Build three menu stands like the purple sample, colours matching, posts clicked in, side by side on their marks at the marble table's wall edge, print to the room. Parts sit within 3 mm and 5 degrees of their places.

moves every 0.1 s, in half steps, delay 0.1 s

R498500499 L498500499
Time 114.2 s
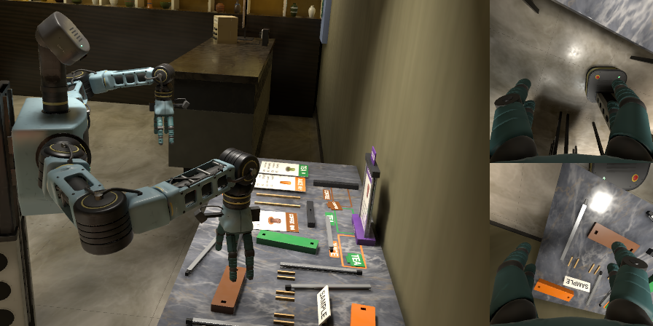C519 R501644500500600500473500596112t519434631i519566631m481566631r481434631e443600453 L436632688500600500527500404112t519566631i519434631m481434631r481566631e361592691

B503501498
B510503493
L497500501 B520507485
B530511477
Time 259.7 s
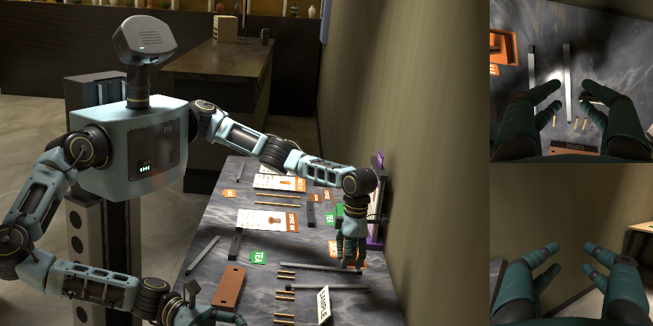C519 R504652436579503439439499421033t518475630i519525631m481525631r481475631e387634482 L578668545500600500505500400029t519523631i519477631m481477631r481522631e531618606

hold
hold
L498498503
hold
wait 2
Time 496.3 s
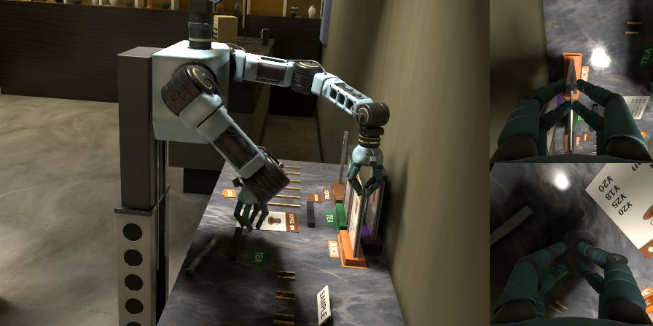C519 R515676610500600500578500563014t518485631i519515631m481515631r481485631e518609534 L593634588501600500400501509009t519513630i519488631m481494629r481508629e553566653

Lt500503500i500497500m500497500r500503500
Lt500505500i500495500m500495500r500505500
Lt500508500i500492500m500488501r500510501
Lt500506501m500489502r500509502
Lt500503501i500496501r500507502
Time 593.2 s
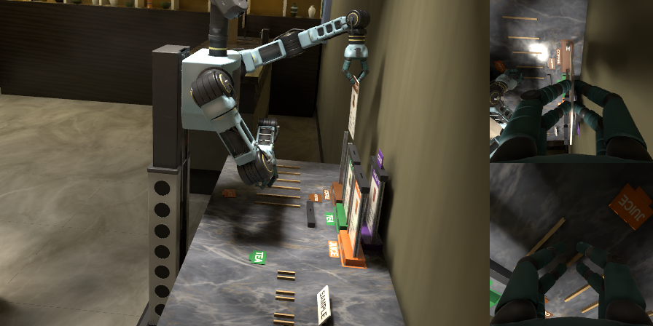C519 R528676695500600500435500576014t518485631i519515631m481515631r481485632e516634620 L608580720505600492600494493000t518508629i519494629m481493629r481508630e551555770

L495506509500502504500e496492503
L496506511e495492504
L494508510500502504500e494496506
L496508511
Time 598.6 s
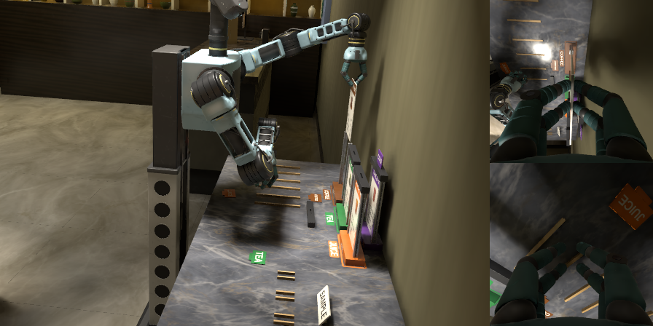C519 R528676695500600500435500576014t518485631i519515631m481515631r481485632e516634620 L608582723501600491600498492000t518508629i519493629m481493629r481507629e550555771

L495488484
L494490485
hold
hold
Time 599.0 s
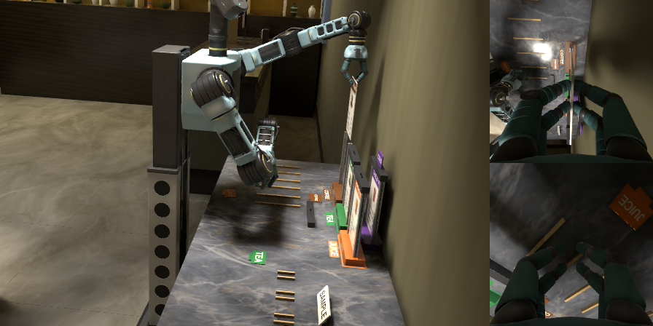C519 R528676695500600500435500576014t518485631i519515631m481515631r481485632e516634620 L607581721501600491600498492000t518508629i519493629m481493629r481507629e551554770

hold
hold
hold
hold
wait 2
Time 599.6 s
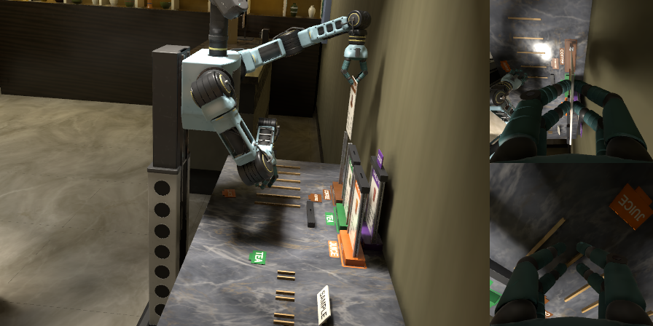C519 R528676695500600500435500576014t518485631i519515631m481515631r481485632e516634620 L607580721501600491600498492000t518508629i519493629m481493629r481507629e551554770

hold
L498498499
L499502502499502502500
L500504504
L500506504
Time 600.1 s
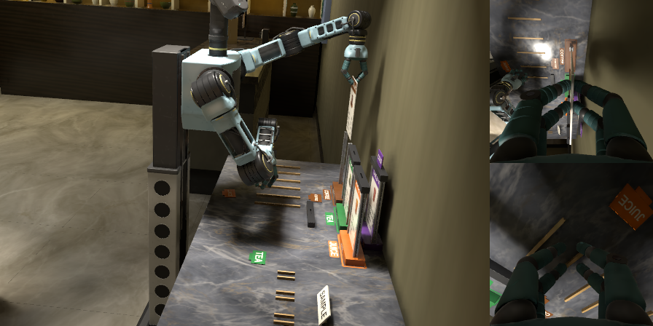C519 R528676695500600500435500576014t518485631i519515631m481515631r481485632e516634620 L607581722500600491600499491000t518508629i519493629m481493629r481507629e551554770

L501506507497500501500
L501508507
L500508504
L499510502
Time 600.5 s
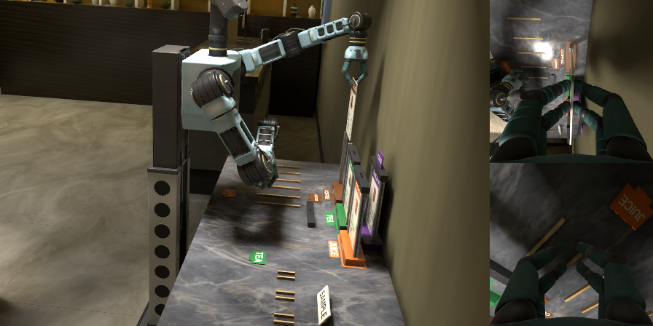C519 R528676695500600500435500576014t518485631i519515631m481515631r481485632e516634620 L608582723500599490600499491000t518508629i519493629m481493629r481507629e551555771

L497512501
L498514499
L497498498
hold
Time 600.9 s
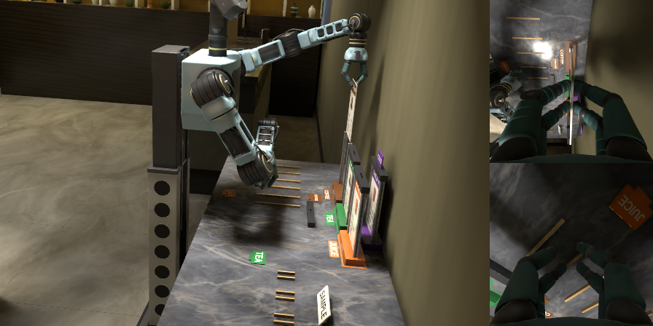C519 R528676695500600500435500576014t518485631i519515631m481515631r481485632e516634620 L608583723500599490600499491000t518508629i519494629m481493629r481507629e551556771

hold
hold
hold
hold
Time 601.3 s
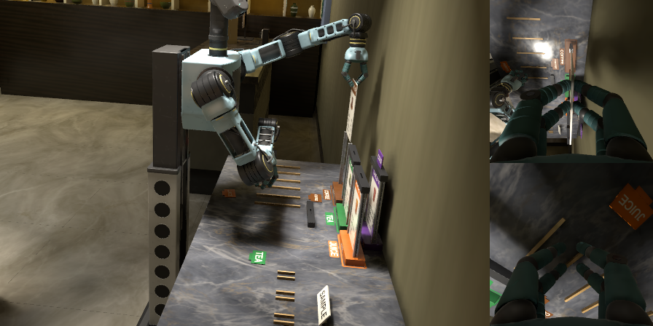C519 R528676695500600500435500576014t518485631i519515631m481515631r481485632e516634620 L608583723500599490600499491000t518508629i519493629m481493629r481507629e551555771

L497496498
L497492496
L497490494
L496488491
L495488488
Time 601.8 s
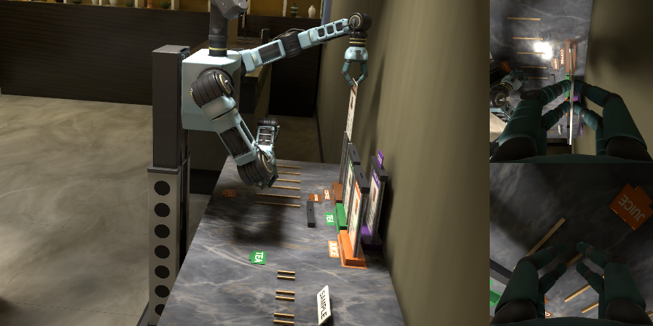C519 R528676695500600500435500576014t518485631i519515631m481515631r481485632e516634620 L608582723500599490600499491000t518508629i519493629m481493629r481507629e551555771

L496488486
L495490488
hold
hold
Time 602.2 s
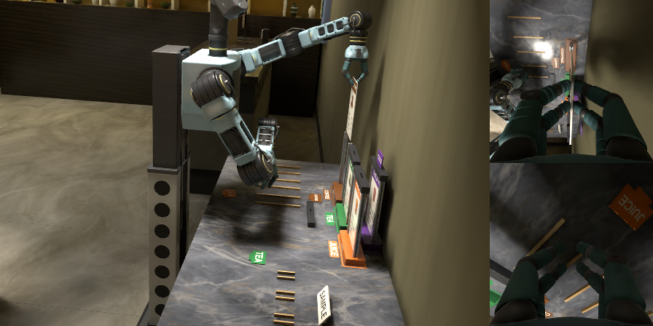C519 R528676695500600500435500576014t518485631i519515631m481515631r481485632e516634620 L608581721500599490600499491000t518508629i519493629m481493629r481507629e551554770

hold
hold
hold
hold
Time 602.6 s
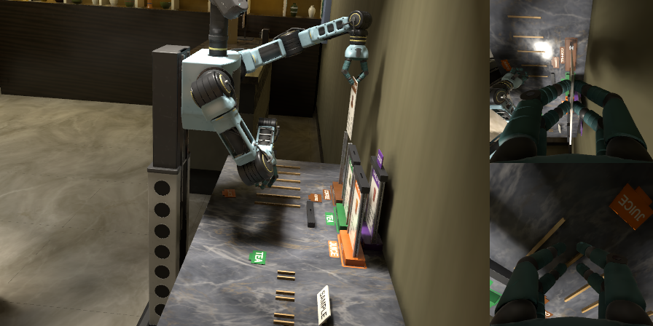C519 R528676695500600500435500576014t518485631i519515631m481515631r481485632e516634620 L608581721500599490600499491000t518508629i519493629m481493629r481507629e551554770

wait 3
L497500501
L496502503
L497506505
L497508505
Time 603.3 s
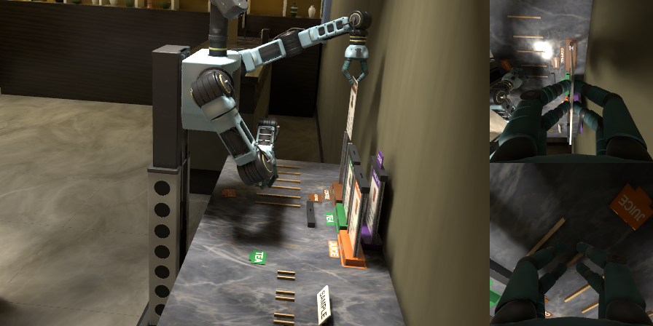C519 R528676695500600500435500576014t518485631i519515631m481515631r481485632e516634620 L608581721500599490600499491000t518508629i519493629m481493629r481507629e551555770

L497508505
L496508507
L495508504
L495510504
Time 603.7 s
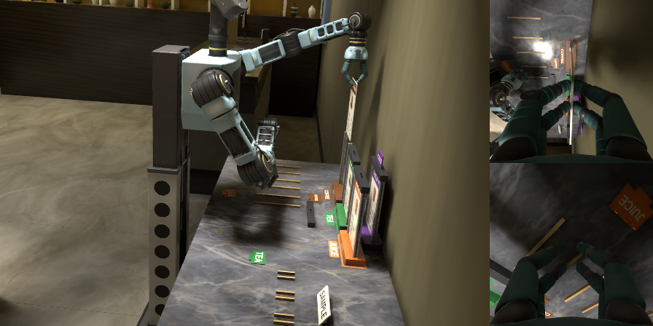C519 R528676695500600500435500576014t518485631i519515631m481515631r481485632e516634620 L608582723500599490600499491000t518508629i519493629m481493629r481507629e551555771

L497512501
L497498498
hold
hold
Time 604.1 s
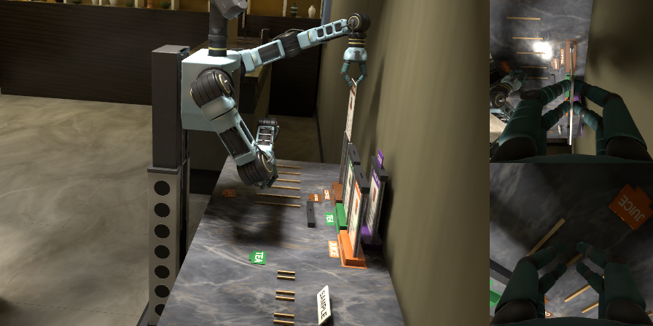C519 R528676695500600500435500576014t518485631i519515631m481515631r481485632e516634620 L607583723500599490600499491000t518508629i519493629m481493629r481507629e550556772

hold
hold
hold
hold
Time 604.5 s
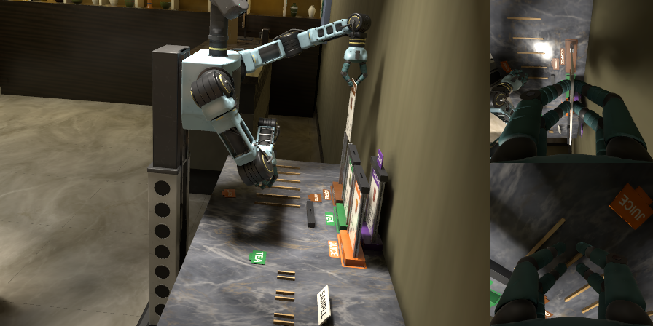C519 R528676695500600500435500576014t518485631i519515631m481515631r481485632e516634620 L607583723500599490600499491000t518508629i519493629m481493629r481507629e550556772

L498498499
L498496499
L497494496
L496490491499500502500
L494488485
L494488485
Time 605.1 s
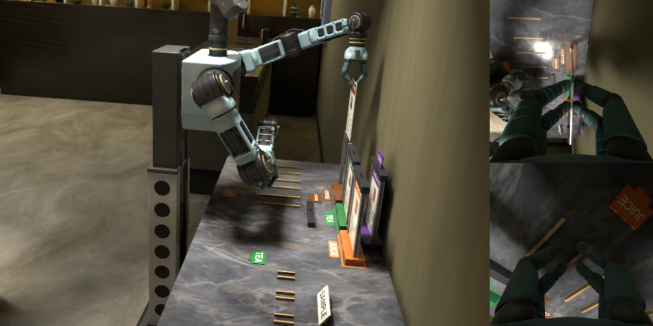C519 R528676695500600500435500576014t518485631i519515631m481515631r481485632e516634620 L607582722499599489600500491000t518508629i519493629m481493629r481507629e551555771

L495490488
hold
hold
hold
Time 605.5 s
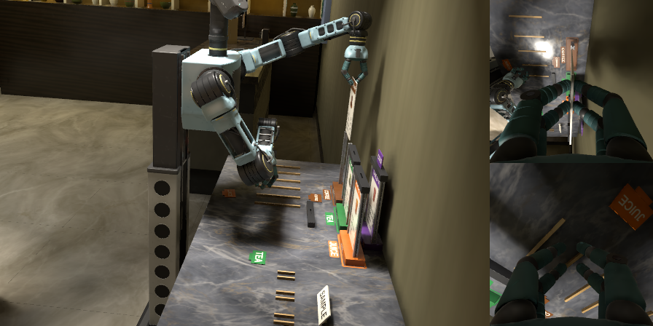C519 R528676695500600500435500576014t518485631i519515631m481515631r481485632e516634620 L607581721499599489600500491000t518508629i519493629m481493629r481507629e551555770

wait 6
L497506496
L498514492
L497520489
L497522489
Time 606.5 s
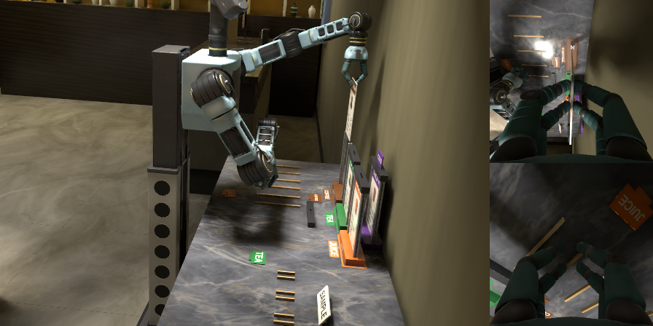C519 R528676695500600500435500576014t518485631i519515631m481515631r481485632e516634620 L607583720499599489600500491000t518508629i519493629m481493629r481507629e551555770

L497522489
L497522489
L497526489
L498528487m500510495r500489494
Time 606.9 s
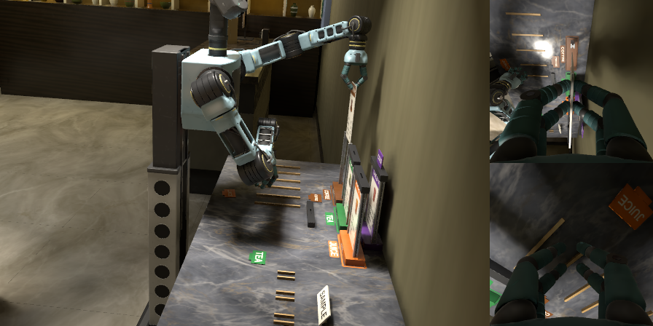C519 R528676695500600500435500576014t518485631i519515631m481515631r481485632e516634620 L607586719499599489600500491000t518508629i519493629m481492629r481506628e552557770

L499530486r500490495
L499530486r500491496
L498524487m500512495
Lm500511495
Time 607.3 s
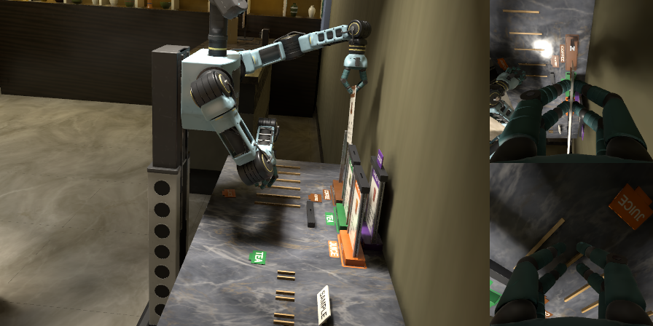C519 R528676695500600500435500576014t518485631i519515631m481515631r481485632e516634620 L607589718499599489600500491000t518508629i519493629m481492629r481506628e552558771

hold
hold
hold
Lr500491496
Li500508496
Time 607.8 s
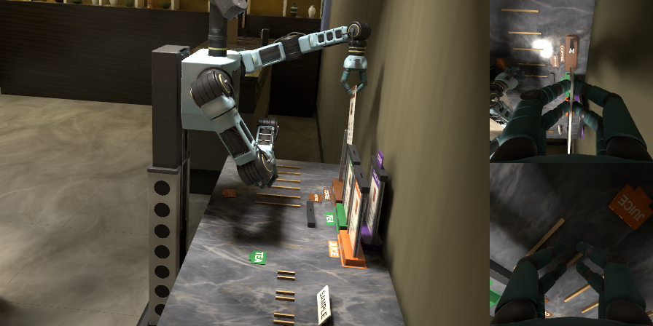C519 R528676695500600500435500576014t518485631i519515631m481515631r481485632e516634620 L607590718499599489600500491000t519508629i519493629m481492629r481506628e552558771

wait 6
L499504497r500491497
L498504499
L499504502
L498502503
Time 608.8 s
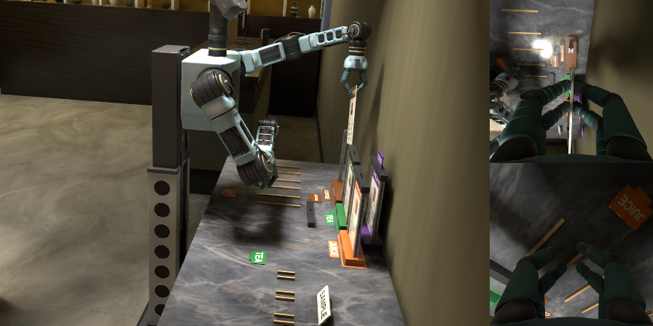C519 R528676695500600500435500576014t518485631i519515631m481515631r481485632e516634620 L607590718499599489600500491000t519508629i519493629m481493629r481507629e552558771

L497502505
L497502505
L498502503
L498502503
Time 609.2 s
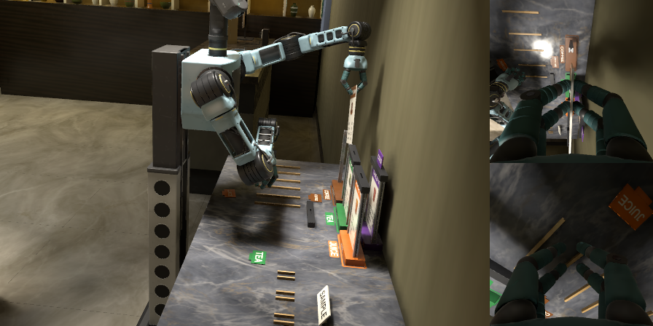C519 R528676695500600500435500576014t518485631i519515631m481515631r481485632e516634620 L607590719499599489600500491000t519508629i519493629m481493629r481507629e551558771

L499500502
L498500503
L498500503
L498500503
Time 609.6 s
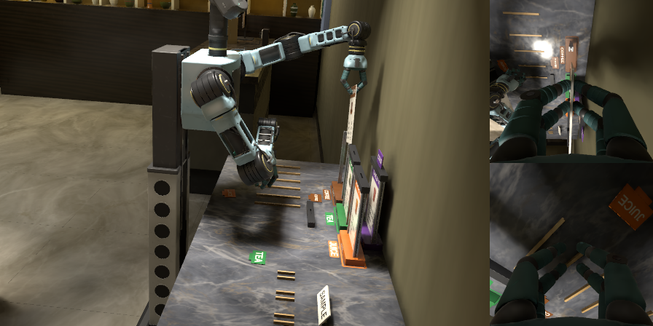C519 R528676695500600500435500576014t518485631i519515631m481515631r481485632e516634620 L607589720499599489600500491000t519508629i519493629m481493629r481507629e551558772

L499498502
L499494502
L498488503
L496486503
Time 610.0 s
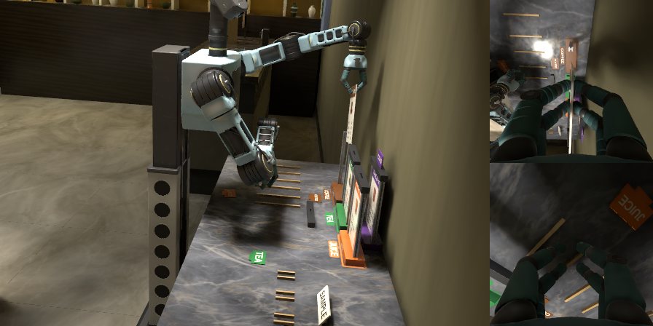C519 R528676695500600500435500576014t518485631i519515631m481515631r481485632e516634620 L608589721499599489600500491000t519508629i519493629m481493629r481507629e551558772

L495484504
L496484503503500499500
L497480496510498499500
L499478490519498499500
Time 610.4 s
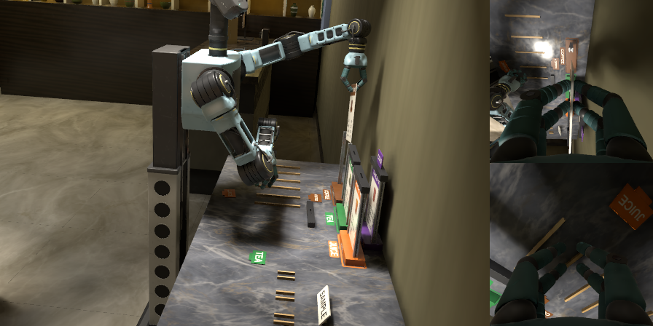C519 R528676695500600500435500576014t518485631i519515631m481515631r481485632e516634620 L608587722499599490600500491000t519508629i519493629m481493629r481507629e551557772

L497476485523498499500e509466459
L496474482526498499500e507456456
L496474482527498497500e503452454
L497474485527500497500e501452453
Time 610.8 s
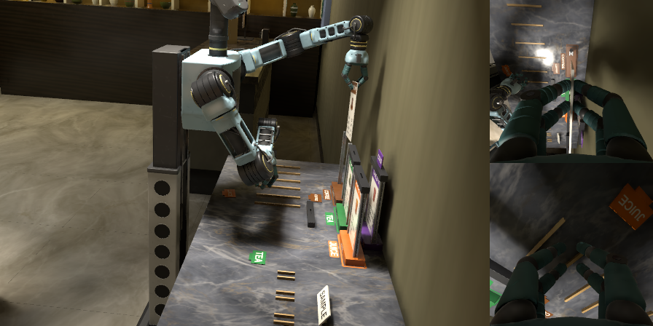C519 R528676695500600500435500576014t518485631i519515631m481515631r481485632e516634620 L608584720499600502600501492000t519508629i519493629m481493629r481507629e552551765

L497480489520500497500e500466463
hold
hold
hold
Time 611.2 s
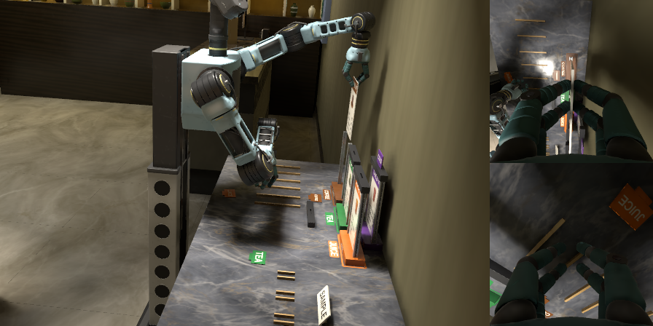C519 R528676695500600500435500576014t518485631i519515631m481515631r481485632e516634620 L608581719501599512600500492000t519508629i519493629m481493629r481507629e552547761

hold
hold
hold
L497498501497500501500
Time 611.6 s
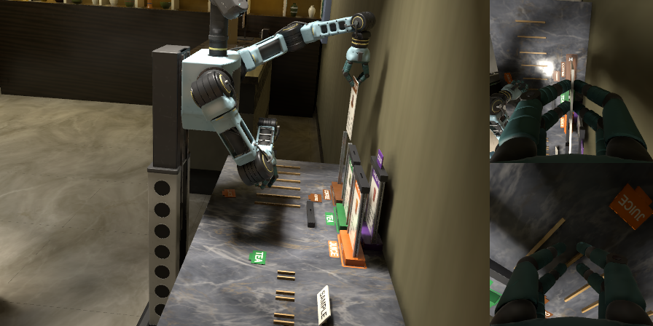C519 R528676695500600500435500576014t518485631i519515631m481515631r481485632e516634620 L608581719501599512600500492000t519508629i519493629m481493629r481507629e552547761

L495500504496498500500e495496509
L495500509494498499500e490492513
L494500510494498499500e489492515
L493500512494500499500e491496516
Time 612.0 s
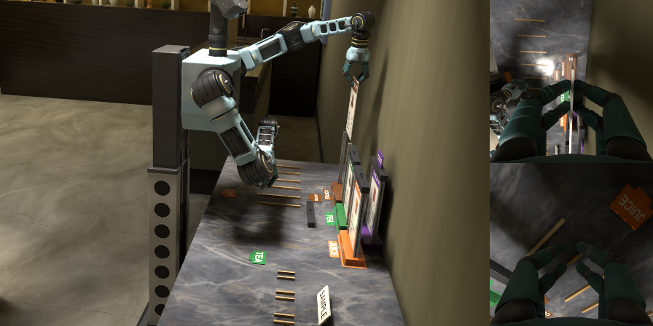C519 R528676695500600500435500576014t518485631i519515631m481515631r481485632e516634620 L608581720501600510600500493000t519508629i519493629m481493629r481507629e551546763

L496500511493500501500
L496500511493500501500
L495502509493498501500
L496504507
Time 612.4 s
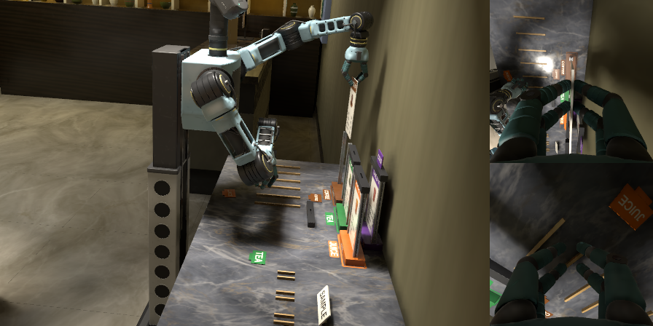C519 R528676695500600500435500576014t518485631i519515631m481515631r481485632e516634620 L607581722501600506600500493000t519508629i519493629m481493629r481507629e550546766

L496504503
hold
L497502498
L497500498
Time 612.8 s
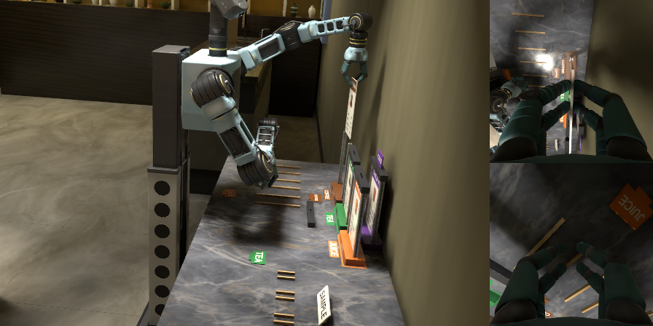C519 R528676695500600500435500576014t518485631i519515631m481515631r481485632e516634620 L607582723501600504600500494000t519508629i519493629m481493629r481507629e549547767

hold
hold
hold
L497500498
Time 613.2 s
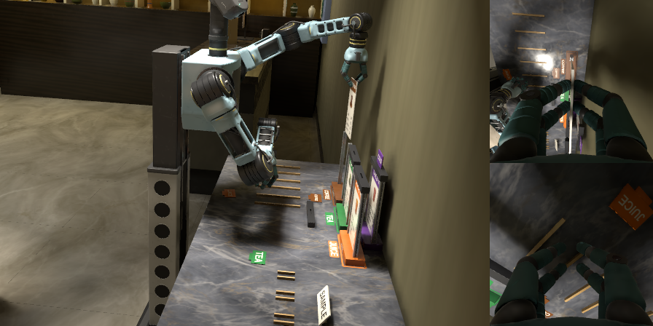C519 R528676695500600500435500576014t518485631i519515631m481515631r481485632e516634620 L607582723501600505600500494000t519508629i519493629m481493629r481507629e549547767

L497502496
L497504496500502500500
L497508498
L497510498
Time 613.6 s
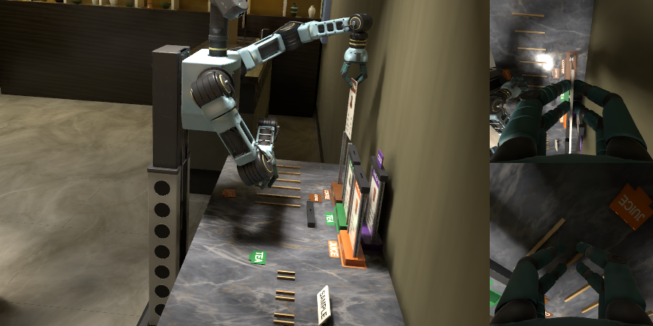C519 R528676695500600500435500576014t518485631i519515631m481515631r481485632e516634620 L607583723501600504600500494000t519508629i519493629m481493629r481507629e549547767

L497510498
L497508501
L496506503
L497506501501500498500
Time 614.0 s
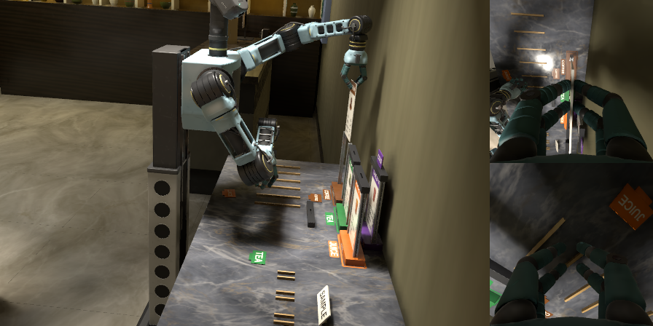C519 R528676695500600500435500576014t518485631i519515631m481515631r481485632e516634620 L607585723501600505600500493000t519508629i519493629m481493629r481507629e549548768

L497506498503500499500
L497508494
L496508491504500500500
L497508489504500500500
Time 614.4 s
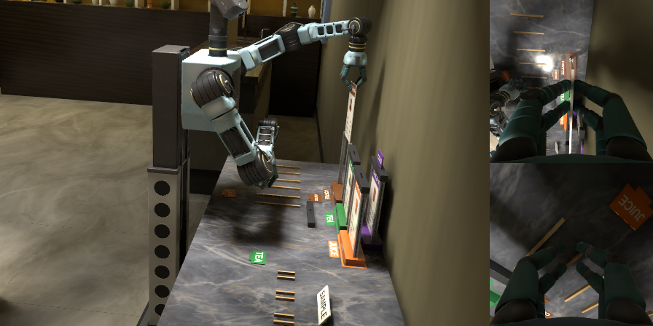C519 R528676695500600500435500576014t518485631i519515631m481515631r481485632e516634620 L607586723501600506600500493000t519508629i519493629m481493629r481507629e550548768

L495508488505500498500
L496508486505500498500
L496508486505500498500
L496506486507500499500
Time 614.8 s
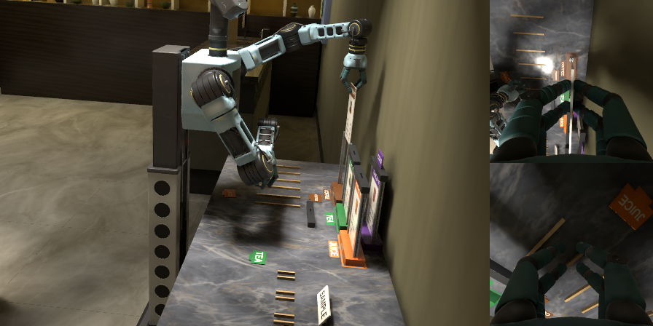C519 R528676695500600500435500576014t518485631i519515631m481515631r481485632e516634620 L607588721501600509600499493000t519508629i519493629m481493629r481507629e550548766

L496506486
hold
L497502494
hold
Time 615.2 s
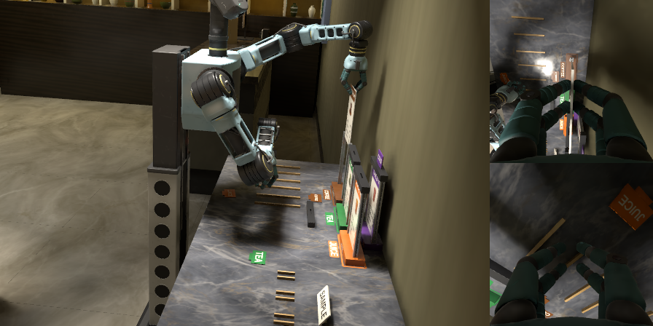C519 R528676695500600500435500576014t518485631i519515631m481515631r481485632e516634620 L607589720501599511600499493000t519508629i519493629m481493629r481507629e551548765

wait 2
L497506498
L497514498
L497520498
L498526499
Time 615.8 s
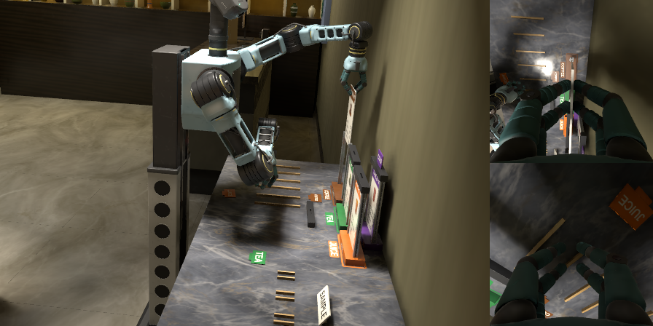C519 R528676695500600500435500576014t518485631i519515631m481515631r481485632e516634620 L607590720501599511600499493000t519508629i519493629m481493629r481507629e551549765

L498546499
L498570499
L497590498
L497600498
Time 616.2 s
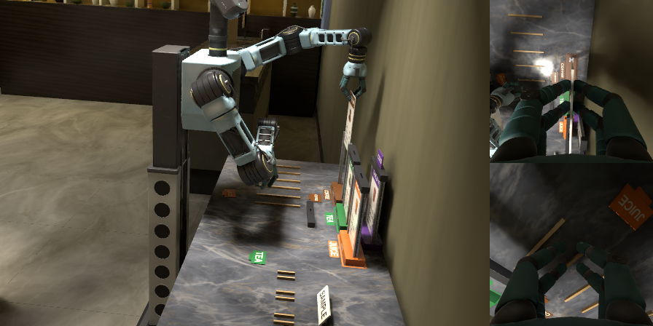C519 R528676695500600500435500576014t518485631i519515631m481515631r481485632e516634620 L607598720501599511600500493000t519508629i519493629m481493629r481507629e552553767

L497602498
L497604501e508532507
L497602498e511534501
L497602498e509532500
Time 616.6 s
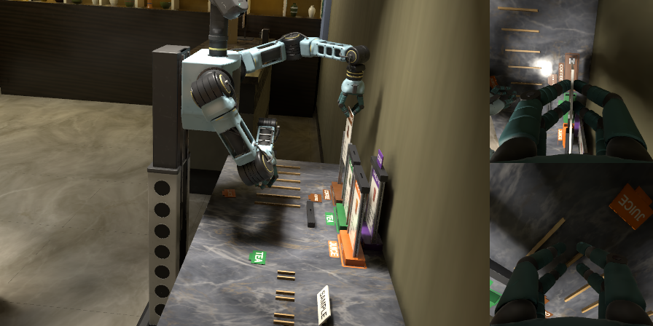C519 R528676695500600500435500576014t518485631i519515631m481515631r481485632e516634620 L607614720501599511600500493000t519508629i519493629m481493629r481507629e553558768

L497602498e510536499
L496600500e511540497
L497586498
L497570498
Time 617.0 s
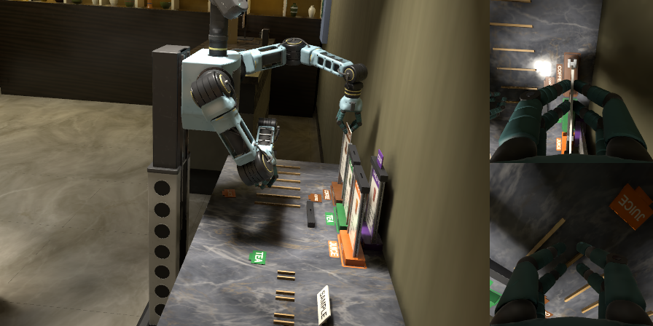C519 R528676695500600500435500576014t518485631i519515631m481515631r481485632e516634620 L607631720501599511600500493000t519508629i519493629m481493629r481507629e554564768

L497548498
L497530498
L498516499
hold
